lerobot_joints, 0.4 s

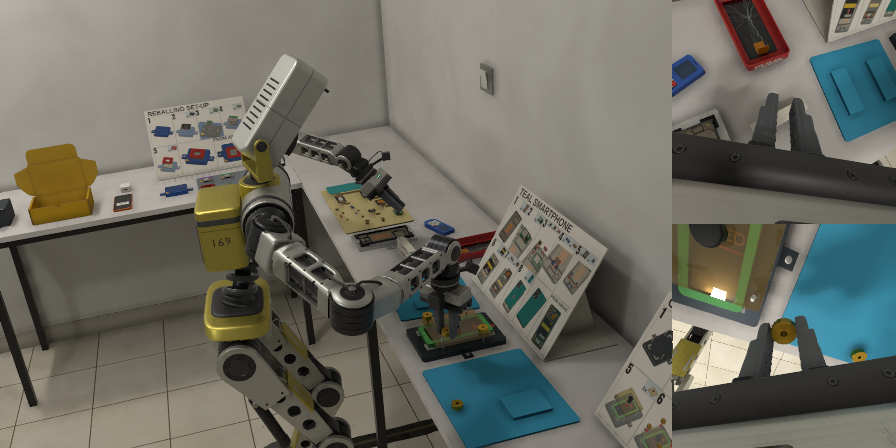R joints 68 61 -72 105 -100 92 1, 427 -294 876, 0 0 -100, 67 -75 0, 25. L joints 17 91 -26 132 -111 39 22, 425 277 948, 63 -33 -70, -47 -88 0, 14. Torso joints 379. Base. Camera 119 -1704 1835, 5 91 -42, 99 -10 -10
{"right_j1.pos": 68.5, "right_j2.pos": 61.1, "right_j3.pos": -71.9, "right_j4.pos": 105.5, "right_j5.pos": -100.3, "right_j6.pos": 91.9, "right_j7.pos": 0.9, "right_grip.pos": 23, "left_j1.pos": 16.7, "left_j2.pos": 91.3, "left_j3.pos": -26.0, "left_j4.pos": 131.6, "left_j5.pos": -110.6, "left_j6.pos": 38.8, "left_j7.pos": 21.7, "left_grip.pos": 13, "t1.pos": 379.0, "forward.pos": 0.0, "left.pos": 0.0, "turn_left.pos": 0.0}

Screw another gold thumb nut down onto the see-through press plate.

{"right_j1.pos": 66.6, "right_j2.pos": 55.6, "right_j3.pos": -73.8, "right_j4.pos": 106.4, "right_j5.pos": -103.2, "right_j6.pos": 90.4, "right_j7.pos": -3.0, "right_grip.pos": 17, "left_j1.pos": 16.7, "left_j2.pos": 91.3, "left_j3.pos": -26.0, "left_j4.pos": 131.6, "left_j5.pos": -110.6, "left_j6.pos": 38.7, "left_j7.pos": 21.7, "left_grip.pos": 13, "t1.pos": 379.0, "forward.pos": -0.1, "left.pos": 0.0, "turn_left.pos": 0.0}
